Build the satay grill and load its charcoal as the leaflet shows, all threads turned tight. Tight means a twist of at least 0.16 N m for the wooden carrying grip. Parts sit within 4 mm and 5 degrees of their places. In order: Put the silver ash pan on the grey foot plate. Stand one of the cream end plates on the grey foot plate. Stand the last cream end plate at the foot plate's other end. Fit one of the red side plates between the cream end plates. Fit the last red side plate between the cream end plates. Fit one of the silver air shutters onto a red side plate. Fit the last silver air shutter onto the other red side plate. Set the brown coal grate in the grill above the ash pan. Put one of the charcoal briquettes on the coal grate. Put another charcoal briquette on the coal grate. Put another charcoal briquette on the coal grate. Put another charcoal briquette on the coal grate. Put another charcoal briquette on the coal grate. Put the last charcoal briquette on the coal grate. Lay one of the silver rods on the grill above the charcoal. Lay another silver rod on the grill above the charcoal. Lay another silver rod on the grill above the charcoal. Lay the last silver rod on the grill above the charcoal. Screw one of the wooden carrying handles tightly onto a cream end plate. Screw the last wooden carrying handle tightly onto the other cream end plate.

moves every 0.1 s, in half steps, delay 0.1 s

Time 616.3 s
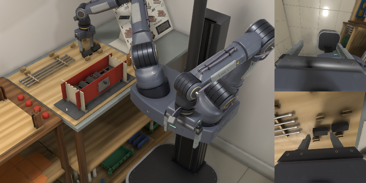C540 R430777681500600500572500569064e501686666 L541726463500600500423500564110e604648504

hold
hold
R502522499
R502546499
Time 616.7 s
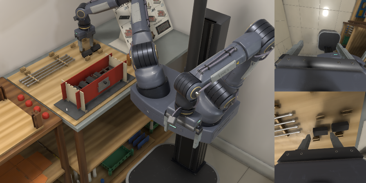C540 R430778681499600500572500569064e501687667 L541726463500600500423500564110e604648504

R502552499
R503540501
R502522499500498500500
hold
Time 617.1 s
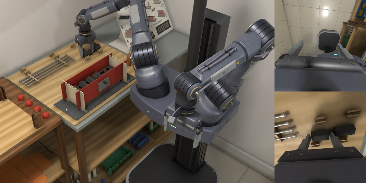C540 R431787681500600500572501569064e499692669 L541726463500600500423500564110e604648504

hold
R502498499502500499460
R502498499500500500460
R502498499500500500460
hold
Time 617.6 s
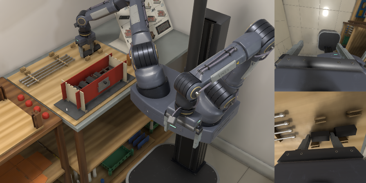C540 R431787681500600500572500570064e499692669 L541726463500600500423500564110e604648504

R502498499500500500460
R502498499500500500490
R502498499500500500490
R502498499500500500490
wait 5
R503474496
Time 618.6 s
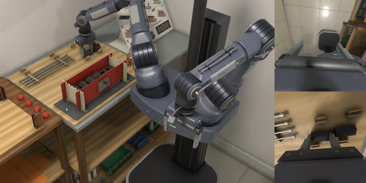C540 R431787681500600500572500570054e499692669 L541726463500600500423500564110e604648504

R505448493500496500500
R511424478500484500500
R519418463500474500500
R528418445500462500500
